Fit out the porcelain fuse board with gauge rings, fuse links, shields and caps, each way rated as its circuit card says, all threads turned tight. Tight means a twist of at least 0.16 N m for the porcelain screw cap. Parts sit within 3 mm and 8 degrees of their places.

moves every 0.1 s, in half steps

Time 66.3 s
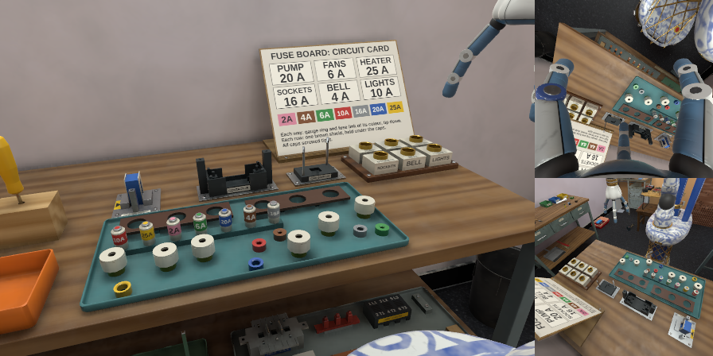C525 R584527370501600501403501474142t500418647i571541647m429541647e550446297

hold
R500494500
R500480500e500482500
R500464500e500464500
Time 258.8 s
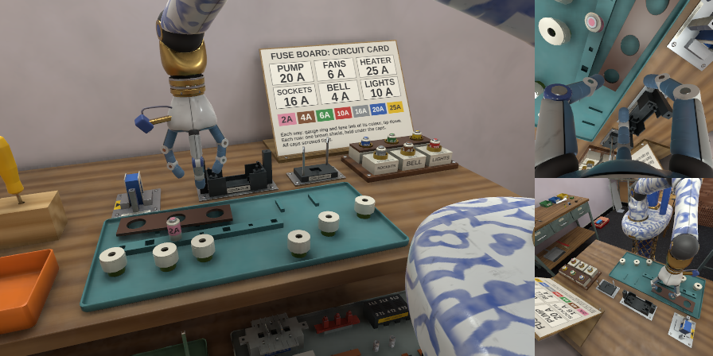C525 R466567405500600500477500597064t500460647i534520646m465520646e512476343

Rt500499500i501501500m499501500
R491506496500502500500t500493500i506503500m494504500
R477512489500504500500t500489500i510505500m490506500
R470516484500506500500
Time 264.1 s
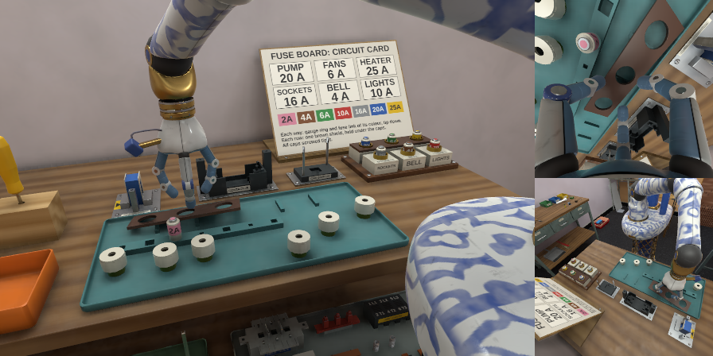C525 R462576402500600500476500597053t500462645i529513645m470516645e510480342

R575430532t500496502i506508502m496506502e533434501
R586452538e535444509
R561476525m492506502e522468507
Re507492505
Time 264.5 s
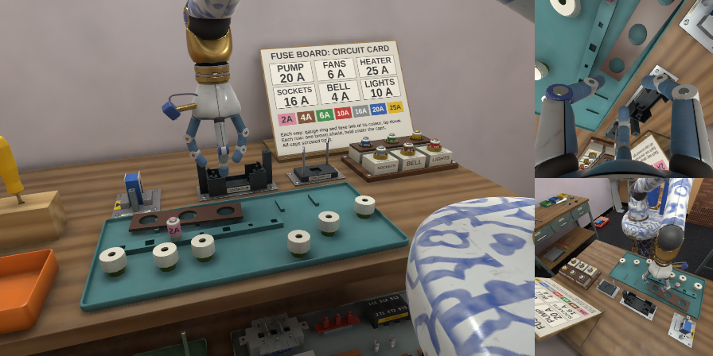C525 R478562408499600500475499597061t500461647i533519646m467519647e516468343

hold
R500500500500500500500
R489500498500502500500t500494500i506503501m495503500
R472504492500504500500t500489500i510505501m490506500
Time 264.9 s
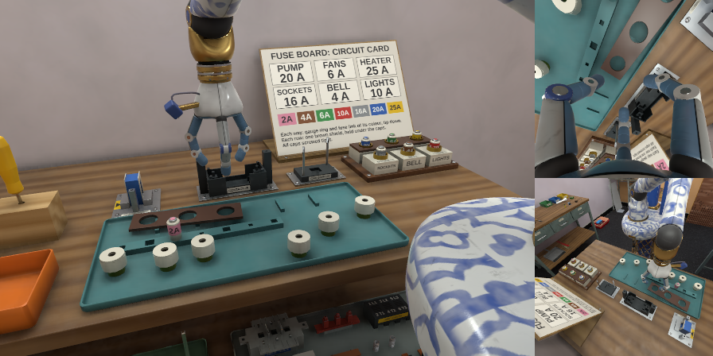C525 R477562408500600500476500597065t500459647i535520646m465520647e516468343

R450510487500508498500i509505500m491505500
R436512482500510500500
R432520482500510500500
R437528483500510500500
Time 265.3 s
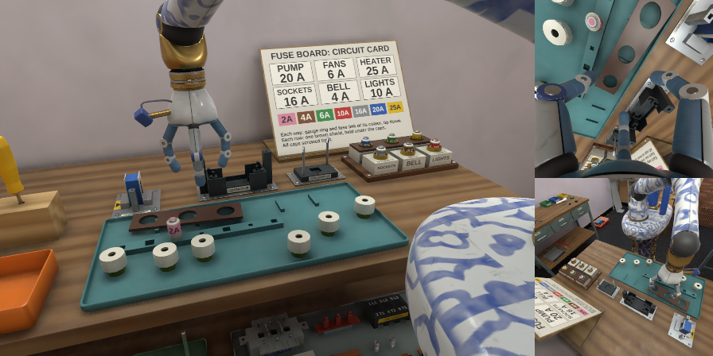C525 R467564405500600500481500598084t500450647i543525647m457525647e512476343

R457534489
R476536495500504502500
R491528498
R498520498
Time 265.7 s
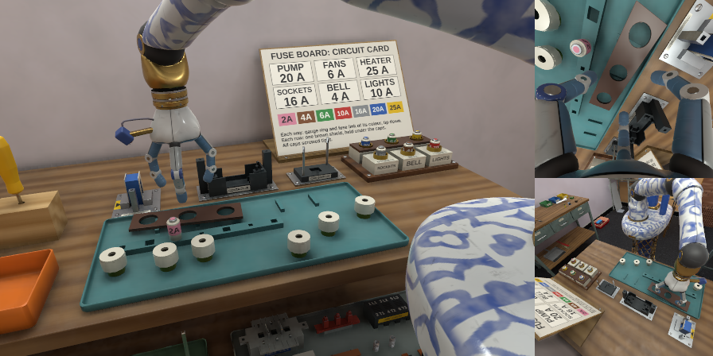C525 R459572403501600500485500599085t500450647i544525647m456525647e510484345

hold
hold
R500500502
hold
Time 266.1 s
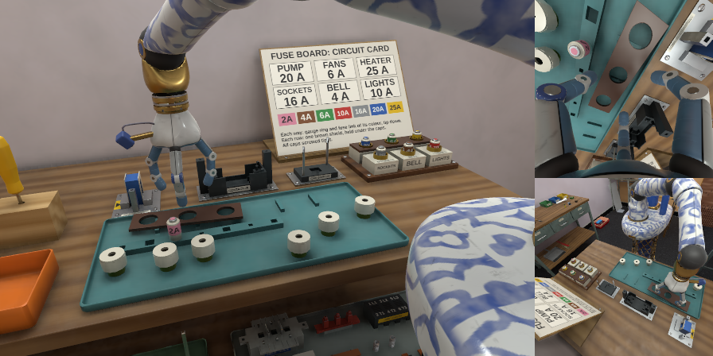C525 R459573403500600500485500599085t500450647i544525647m456525647e509484345

hold
hold
R502518500
R500538502
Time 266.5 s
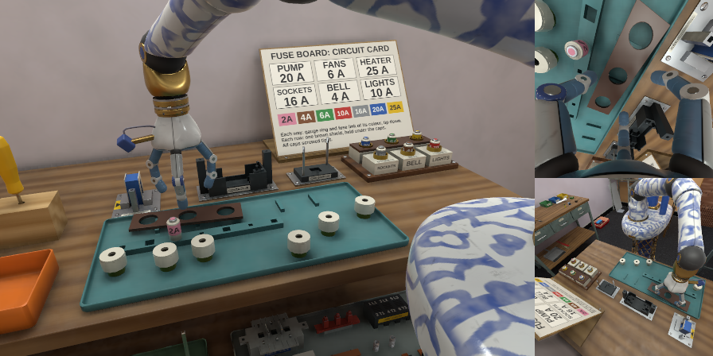C525 R459576403500600500485500599085t500449647i544525647m456525647e509485345

R500546502
R500540500
R500528498
R500520498
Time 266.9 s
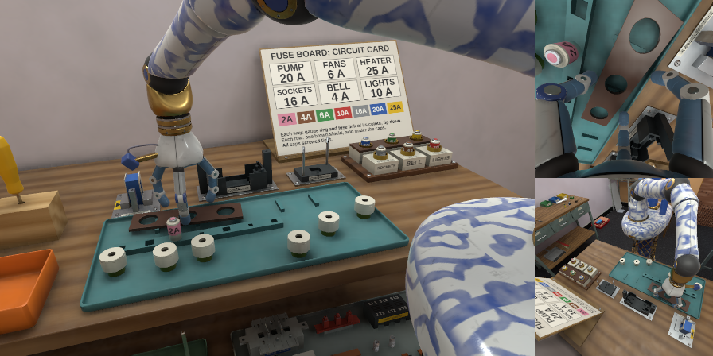C525 R459584403500600500485500599085t500449647i544525647m456525647e508489346

R500510498500496500500
R501502496500494500500e496502491
R503500493500494500500
R502500491500492500500m501500500
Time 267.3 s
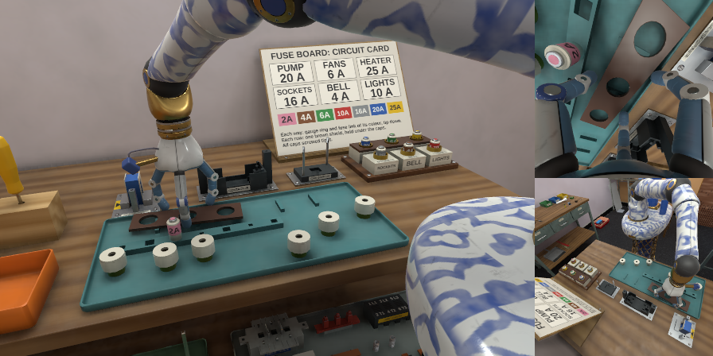C525 R459584402500600500481500598085t500449647i544526646m456525647e508490345

R503502493500492500500t500504500i495497500m505497500
R501506494500492500500t500508499i490494499m510494499
R500506492500492500500t500510498i487492498m512493498
R501502494500494500500t500498500i502500500m498501500
